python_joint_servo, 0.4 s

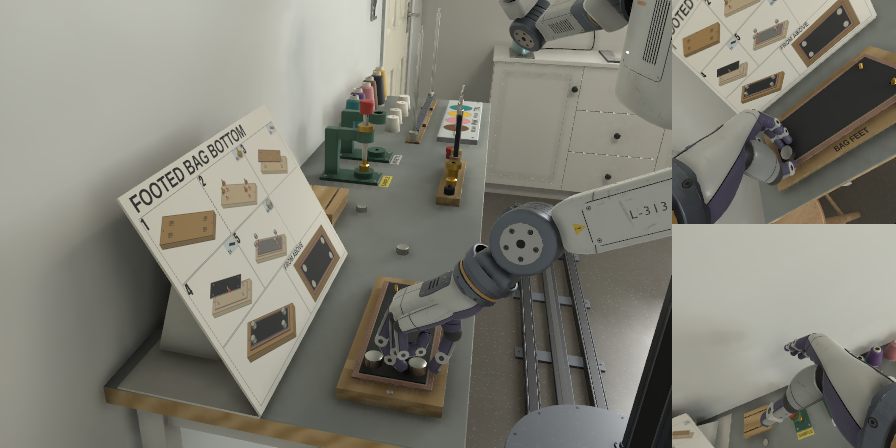R joints 39 64 4 117 -113 83 -91, 544 -362 459, 49 66 -57, 75 -65 -11, 96, tips 15 -12 123, 21 106 124, 4 106 125, -13 107 122, -28 104 102. L joints 65 80 -97 99 66 -24 20, 503 431 42, 0 0 -100, -97 23 0, 24, tips 15 -27 124, 24 -66 125, 6 -66 125, -10 -41 64, -22 -38 58. Torso joints 782. Base. Camera 576 1036 515, 5 -90 -43, -100 -6 2
right.servo_j([0.676, 1.116, 0.063, 2.034, -1.969, 1.457, -1.584])
right.gripper.move(0.096)
right.move_thumb(0.015, -0.012, 0.123)
right.move_index(0.021, 0.106, 0.124)
right.move_middle(0.004, 0.106, 0.125)
right.move_ring(-0.013, 0.107, 0.122)
right.move_little(-0.028, 0.104, 0.102)
left.servo_j([1.141, 1.395, -1.686, 1.736, 1.146, -0.426, 0.353])
left.gripper.move(0.024)
left.move_thumb(0.015, -0.027, 0.124)
left.move_index(0.024, -0.066, 0.125)
left.move_middle(0.006, -0.066, 0.125)
left.move_ring(-0.010, -0.041, 0.064)
left.move_little(-0.022, -0.038, 0.058)
torso.move(0.782)
base.move(0.000, 0.000, 0.000)

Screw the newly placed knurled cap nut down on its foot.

right.servo_j([0.684, 1.117, 0.058, 2.031, -1.968, 1.459, -1.584])
left.servo_j([1.139, 1.359, -1.684, 1.851, 0.614, -0.736, 1.246])
left.gripper.move(0.025)
left.move_middle(0.006, -0.067, 0.125)
left.move_ring(-0.010, -0.040, 0.066)
left.move_little(-0.021, -0.038, 0.059)
torso.move(0.781)
